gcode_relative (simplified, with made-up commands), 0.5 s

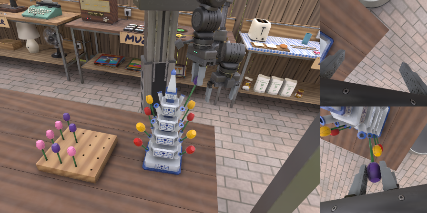R 484 -29 347, 12 -2 -99, -98 -15 -12, 25. L 440 126 222, 0 0 -100, 0 100 0, 110. Camera 1062 -361 691, -76 26 -59, 27 96 7

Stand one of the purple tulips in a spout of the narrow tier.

T1 G91 G1 X3.0 Y-6.8 Z-10.0 A-0.2 B0.3 C-0.2 S20.3
T2 G91 G1 X-0.1 Y0.0 Z0.0
